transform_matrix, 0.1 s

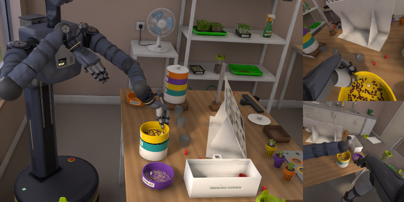R 440 -112 357, 0 34 -94, 100 0 0, 96, tips 15 -12 123, 21 106 124, 4 106 125, -13 107 122, -28 104 102. L 705 63 122, 33 -16 -93, -21 -97 9, 0, tips 15 -43 124, 23 -53 125, 3 -53 125, -12 -50 122, -28 -51 109. Base. Camera 1332 -1065 885, -47 76 -44, 82 56 8
right matrix: 0.001 1.000 0.003 0.440 0.940 -0.002 0.342 -0.112 0.342 0.002 -0.940 0.357; gripper: 0.096; thumb: 0.015 -0.012 0.123; index: 0.021 0.106 0.124; middle: 0.004 0.106 0.125; ring: -0.013 0.107 0.122; little: -0.028 0.104 0.102
left matrix: 0.919 -0.212 0.332 0.705 -0.167 -0.973 -0.160 0.063 0.357 0.091 -0.930 0.122; gripper: 0.000; thumb: 0.015 -0.043 0.124; index: 0.023 -0.053 0.125; middle: 0.003 -0.053 0.125; ring: -0.012 -0.050 0.122; little: -0.028 -0.051 0.109
base: 0.000 0.000 0.000

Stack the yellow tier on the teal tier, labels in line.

right matrix: 0.001 1.000 0.003 0.440 0.940 -0.002 0.342 -0.111 0.342 0.003 -0.940 0.357
left matrix: 0.918 -0.212 0.334 0.705 -0.166 -0.973 -0.161 0.063 0.359 0.092 -0.929 0.116; thumb: 0.020 -0.076 0.106; index: 0.019 -0.036 0.119; middle: 0.004 -0.046 0.121; ring: -0.012 -0.047 0.120
